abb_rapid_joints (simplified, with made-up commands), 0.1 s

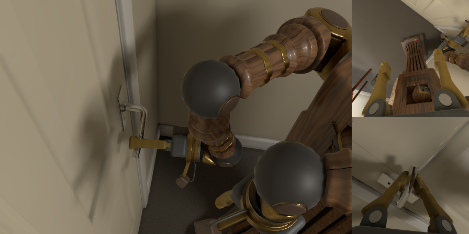R joints 113 -1 5 132 48 101 -103, 425 -356 993, 72 -69 -10, 36 24 90, 7. L joints 152 -9 43 74 -14 -80 44, 428 -31 1239, 0 0 -100, 0 -100 0, 100. Torso joints 440. Camera 620 11 1827, -32 -38 -87, -80 60 3
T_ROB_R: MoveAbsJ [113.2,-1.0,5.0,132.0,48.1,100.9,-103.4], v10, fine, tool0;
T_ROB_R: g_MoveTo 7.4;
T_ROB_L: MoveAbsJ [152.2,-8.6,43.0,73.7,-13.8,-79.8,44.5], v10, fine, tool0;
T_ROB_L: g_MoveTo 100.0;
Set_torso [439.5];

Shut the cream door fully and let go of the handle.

T_ROB_R: MoveAbsJ [116.0,2.7,6.5,133.8,44.9,102.7,-93.1], v150, fine, tool0;
T_ROB_R: g_MoveTo 0.1;
T_ROB_L: MoveAbsJ [152.0,-8.9,43.0,73.1,-13.8,-80.1,44.5], v30, fine, tool0;
